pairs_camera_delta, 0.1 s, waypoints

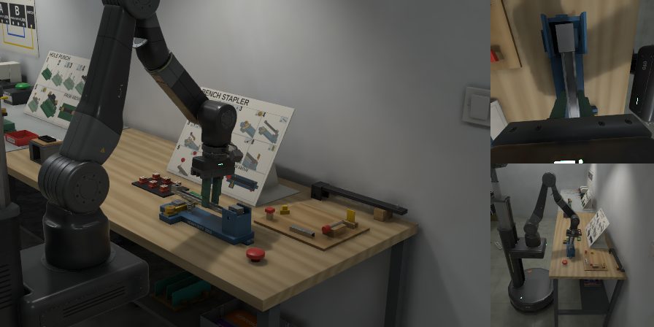R -91 99 1648, -10 97 23, -71 9 -70, 22. Base. Camera 668, 2 -95 -30

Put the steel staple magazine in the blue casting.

position x=+1 y=+3 z=+2 grip=-8 | base forward=+0 left=+0 turn_left=+0.0
